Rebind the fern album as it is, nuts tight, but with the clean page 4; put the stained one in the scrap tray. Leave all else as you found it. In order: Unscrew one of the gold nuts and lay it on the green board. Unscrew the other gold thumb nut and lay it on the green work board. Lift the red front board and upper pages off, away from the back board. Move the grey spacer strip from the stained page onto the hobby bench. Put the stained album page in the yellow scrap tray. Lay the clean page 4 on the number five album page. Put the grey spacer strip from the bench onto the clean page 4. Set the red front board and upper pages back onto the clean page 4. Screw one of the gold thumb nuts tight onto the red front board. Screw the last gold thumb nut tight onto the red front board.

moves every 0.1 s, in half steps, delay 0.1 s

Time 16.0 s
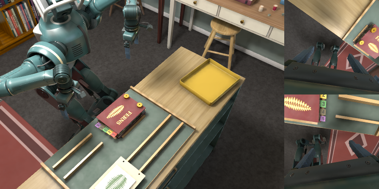C550 R422739428499600500467500406110e349696416 L487720506500600500468500405110e482676581

hold
B500499495
B500497482
B500494466
B499491452
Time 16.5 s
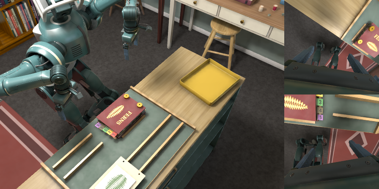C550 R415739425499600500462500407110e342696417 L485720500500600500463500407110e484676574

B499488441
B499487435
B499488435
B499489440
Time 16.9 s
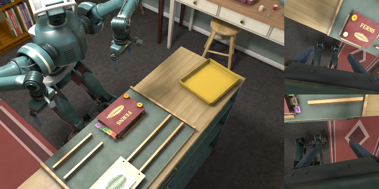C550 R390739417500600501445500416110e317696424 L473720477500600500446500416110e486676551

B499491449
B500493462
B500496477
hold
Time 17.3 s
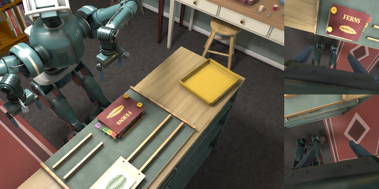C550 R374739415500600501436500424110e303696430 L463720465500600500436500423110e486676537

hold
hold
hold
hold
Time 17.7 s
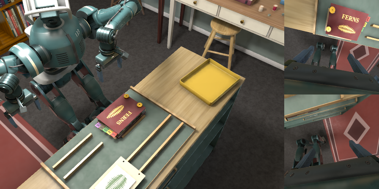C550 R374739415500600501435500424110e302696430 L463720465500600500436500423110e485676536

R500498500 L500498500
R500488500e500488500 L500488500e500488500
R500474500e500474500 L500474500e500474500
R500462500e500462500 L500462500e500462500
R500452500e501458499 L500452500e499456499
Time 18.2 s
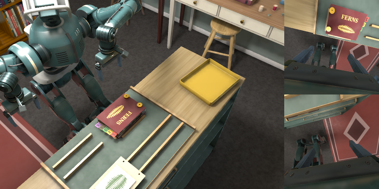C550 R374736415500600501435500424110e302694430 L463717465500600500436500423110e485673536

R500446500e501456499 L500446500e497454500
R500454500e500458500 L500454500e497458500
R500464500e500462500 L500464500e500462500
R500462500e500462500 L500464500e500462500
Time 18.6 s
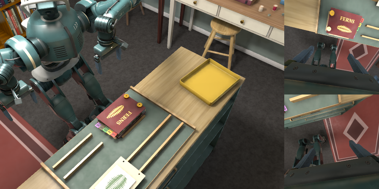C550 R374724415500600501435500424110e302682430 L463705465500600500436500423110e485661536

R500462500e500462500 L500462500e500462500
R500462500e500462500 L500462500e500462500
R500464500e500462500 L500464500e500462500
R500464500e500462500 L500464500e500462500
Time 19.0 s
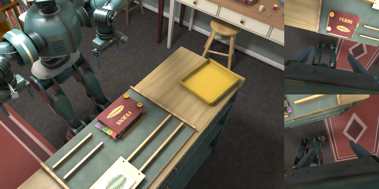C550 R374716415500600501435500424110e302674430 L463697465500600500436500423110e485653536

R500468500e500462500 L500468500e503464500
R500478500e499466501 L500478500e504470501
hold
hold
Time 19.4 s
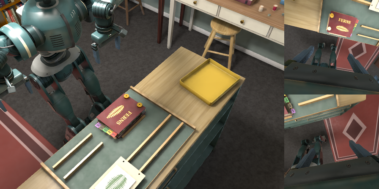C550 R374710415500600500435500424110e301667431 L463691465500600500436500423110e485647536

hold
R500498500
hold
R503498497500500500460 L500502500500500500460
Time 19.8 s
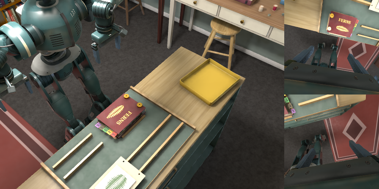C550 R374710415500600501435500424110e301667431 L463691465500600500436500423110e485647536

R515500487500500500460 L506518500500500500460
R529500477500500500460 L513534498500500500460
R540500469500500500460e537484471 L517546496500500500460
R544500464500500500460e540458483 L517552496500500500460
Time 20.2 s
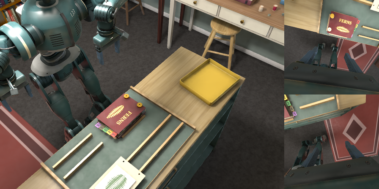C550 R378710412500600501435500424081e305668427 L465696464500600500436500423082e487649536

R545498465500500500465 L515554498500500500460
R555498458 L520566496500500500467
R570500445 L527584495
R581502436 L532596494e520540496
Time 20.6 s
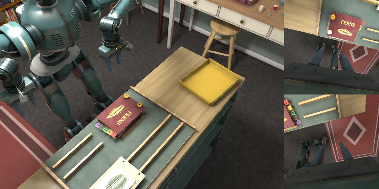C550 R391710401499600501435500424042e320654422 L470713463500600500436500423042e492657535

R583500433 L534598493e517540494
R577500440 L531596493e517546494
R567502447500498497500 L529596494e515550492
R546500461 L527584495e509542490
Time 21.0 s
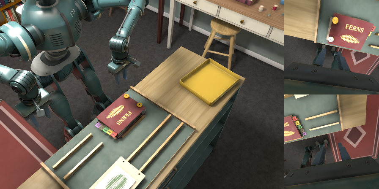C550 R407710389499600501435500424042e337647419 L476732462500600500436500423036e495665534

R522498479e524504492 L520562496
R505498494e505508494 L510534498
R499500499 L504514498500500500500
hold
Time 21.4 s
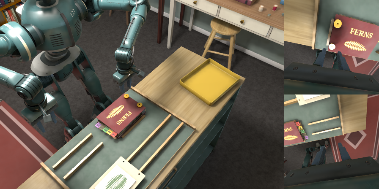C550 R411710385500600501436500424042e344648417 L480744461500600500436500423036e496672532

hold
hold
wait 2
L500500500500544500500
L500500500500590500500
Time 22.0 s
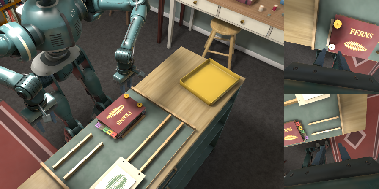C550 R411710384500600501436500424042e344648417 L480744461500600500426500433036e497673532

L500500500500604500500e504510504
L500498500500606500500
L500500500500606500500
L500500500500606500500e503510503
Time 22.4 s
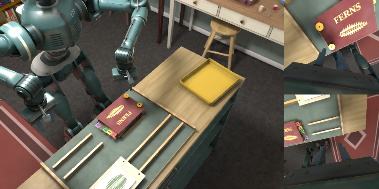C550 R411710384500600501436500424042e344647417 L480744461500600500400500507036e498676533

L500500500500606500500
L500500500500606500500e501508499
L500500500500606500500
L500500500500606500500
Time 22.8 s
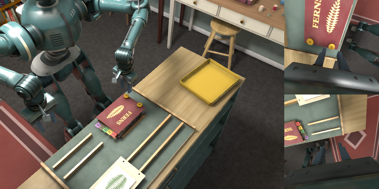C550 R411710384500600501436500424042e344648417 L480744461500600500429500570036e498677533

L500500500500606500500e501506501
L500500500500606500500
L500500500500606500500
L500500500500606500500e501506501
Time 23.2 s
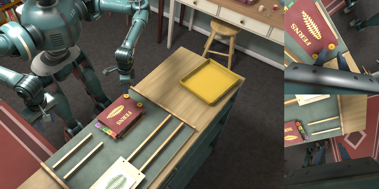C550 R411710384500600501436500424042e344648417 L480744461500600500502500600036e498679533

L500500500500608500500
L499500499500608500500e500502500
L500500500499606501500
L500500500499606501500
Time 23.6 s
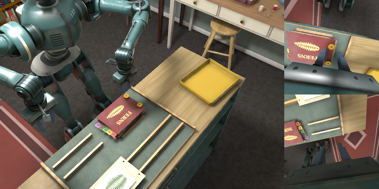C550 R411710384500600501436500424042e344648417 L480744461500600500581500559036e499681533

L500500500500606500500e500506497
L500500500500598500500
L500500500500560500500
hold
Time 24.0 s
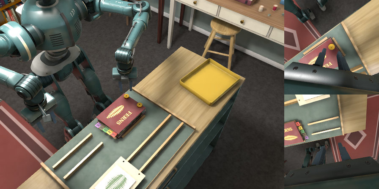C550 R411710384500600501436500424042e344647417 L480744461500600500600500499036e499683533

hold
L500500500500500500500
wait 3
L500512500500500500497
L500526500
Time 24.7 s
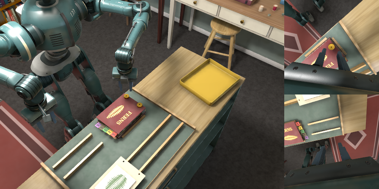C550 R411710385500600501436500424042e344647417 L480744461500600500600500495036e499683533

L499544499
L499554499
L500550500e498516496
L500534500e498510496
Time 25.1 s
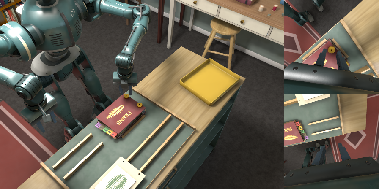C550 R411710384500600501436500424042e344647417 L480753461500600500600500495033e499688533

L499516499
hold
hold
L500500500500500500467
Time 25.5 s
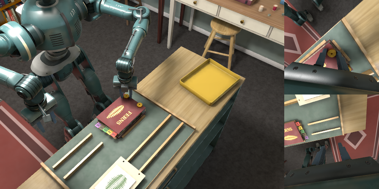C550 R411710384500600501436500424042e344647417 L480758461500600500600500495033e499689532

hold
hold
hold
hold
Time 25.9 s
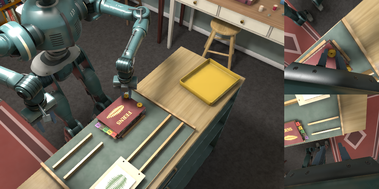C550 R411710385500600501436500424042e344647417 L480758461500600500600500495025e499689532

hold
L501500501500454500500
L501500501500408500500
L501500501500392500500e499494499
L500500500500392500500
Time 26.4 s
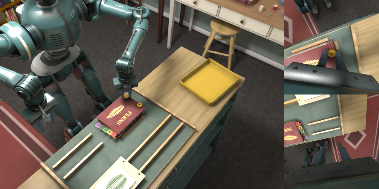C550 R411710384500600501435500424042e344648417 L480758461500600500588500548025e499689532

L500500500500392500500
L500500500500392500500
L500500500500392500500e500496500
L500500500500392500500
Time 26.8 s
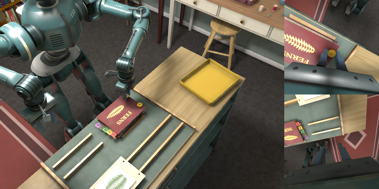C550 R411710385500600500436500424042e344648417 L480758461500600500524500597025e499689533

L500500500501392501500e499490499
L499500501501392501500
L499500501501390501500
L499498501501392501500
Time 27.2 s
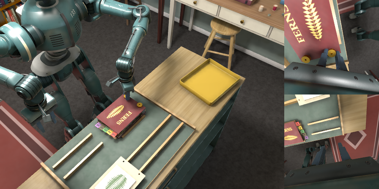C550 R411710384500600501435500424042e344648417 L480758461500600499445501584025e499688533

L500498500501392501500e498494496
L500500500501392501500
L500500500500392500500
L499500501500392500500e499492499
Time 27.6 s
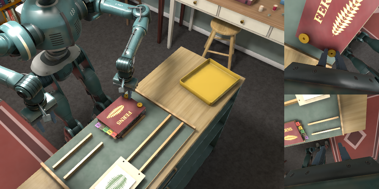C550 R411710385500600500436500424042e344647417 L480758461500600500404500526025e499687532

L500498500501390501500
L499498499501390501500
L500498500501392501500
L500500500500392500500e498494496
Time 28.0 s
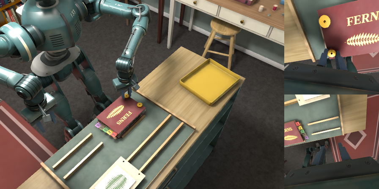C550 R411710384500600501436500424042e344648417 L480757461500600500421500438025e498686532

L500500500500392500500
L499500499500392500500
L499500499500390500500e499494499
L499498499500390500500
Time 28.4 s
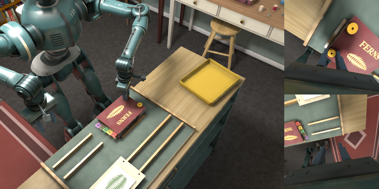C550 R411710385500600501436500424042e344647417 L480758461501600500492500400025e498685531

L500498500500392500500e499492499
L500498500500394500500
L500498500500390500500e499492499
L500498500500398500510
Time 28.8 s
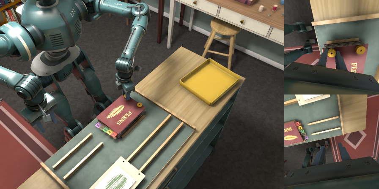C550 R411710384500600501436500424042e344648417 L480757461500600500560500420025e498684531

L500498500500438500508
hold
hold
L500500500500508500500
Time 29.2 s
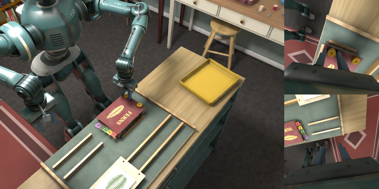C550 R411710384500600501436500424042e344647417 L480757461500600500586500448033e498683531

L500500500500546500500e500500500
L500502500500586500500
L500502500500604500500e500502500
L500500500500608500500
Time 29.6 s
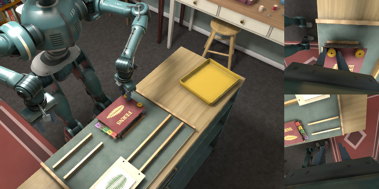C550 R411710385500600501436500424042e344647417 L480757461500600500555500417033e498684531

L500498500499608501500
L500500500499608501500
L500502500500608500500e500502500
L500500500500608500500
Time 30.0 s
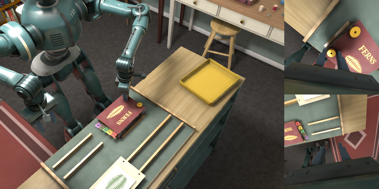C550 R411710385500600501436500424042e344647417 L480757461500600500466500406033e498685532

L500498500500608500500
L501500501500608500500e500502500
L501502501500608500500
L500500500500608500500
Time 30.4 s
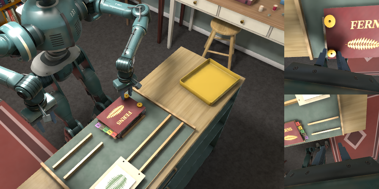C550 R411710384500600501435500424042e344648417 L480757461500600500408500461033e498686532

L500500500500610500500e500502500
L500500500500608500500
L500500500500608500500
L500500500500608500500e500504500
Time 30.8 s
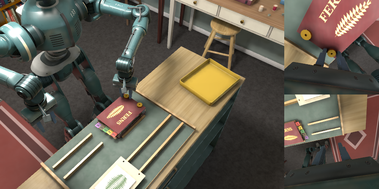C550 R411710384500600501436500424042e344648417 L480757461500600500405500532033e498687532

L500500500500608500500
L500500500500608500500
L500500500499608501500e502500504
L500500500499608501500
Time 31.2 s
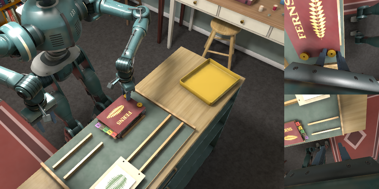C550 R411710384500600500436500424042e344648417 L480757461500600500460500591033e499688532

L500500500500608500500
L500500500500608500500e500502500
L500500500500608500500
L500500500500608500500e500502500
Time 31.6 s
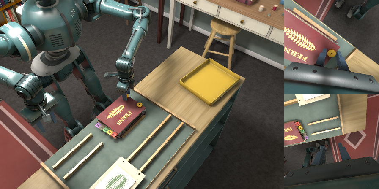C550 R411710385500600500436500424042e344647417 L480757461500600500549500587033e499689532

L500500500499608501500
L500500500499608501500e500500500
L499500501500608500500
L500500500499600499500
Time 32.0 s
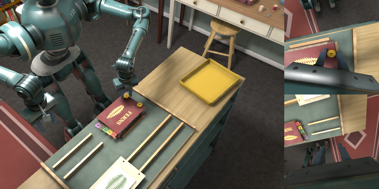C550 R411710385500600501436500424042e344647417 L480757461500600500597500523033e499689532

L500500500500562500500
L500500500500522500500
hold
L500500500500500500467
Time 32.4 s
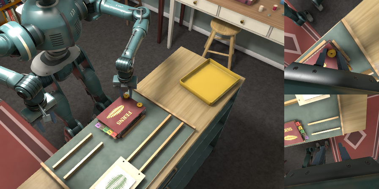C550 R411710384500600501436500424042e344647417 L480757461500600500600500495033e499690532

hold
hold
hold
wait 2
L500500500500454500500e499494501
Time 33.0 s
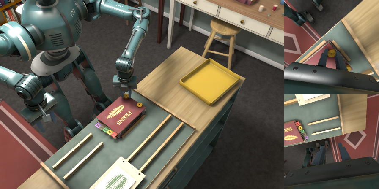C550 R411710384500600501436500424042e344647417 L480757461500600500600500495024e499690532

L500500500500408500500
L500500500500394500500e500496500
L500500500500392500500
Re501500501 L500500500500392500500e500494500
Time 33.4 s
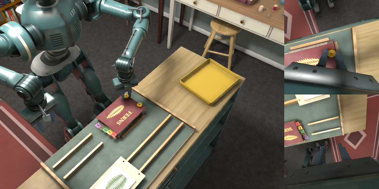C550 R411710384500600500436500424042e344647417 L480757461500600500582500557024e499689532

L500500500500392500500
L500500500500392500500
L500500500500390500500e498496496
L500500500500392500500
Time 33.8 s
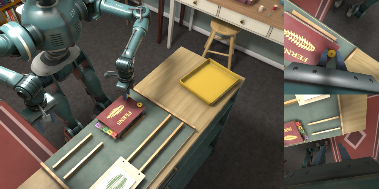C550 R411710384500600501436500424042e344647417 L480757461500600500524500597024e499689532

L500500500500392500500
L500500500500392500500e498494496
L500500500500392500500
L500500500501392501500
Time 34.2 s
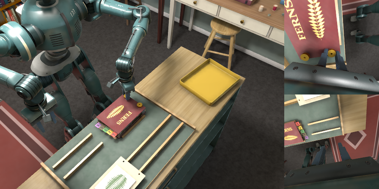C550 R411710385500600500436500424042e344647417 L480757461500600500445500583024e499688532

L500500500501392501500e499494499
L500500500501392501500
L500500500501392501500
L500500500501392501500
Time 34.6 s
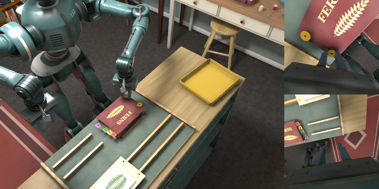C550 R411710384500600501435500424042e344648417 L480757461500600499400500506024e499687532

L500500500501390501500e499492499
L500500500501390501500
L500500500501392501500
L501500501501392501500
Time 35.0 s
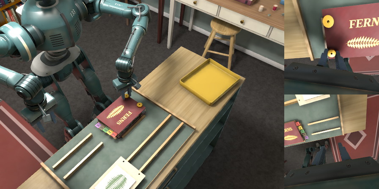C550 R411710385500600500436500424042e344648417 L480757461500600500421500438024e498686532

L501500501501392501500e499490499
L500500500501392501500
L499500501501392501500
L499500501500390500500
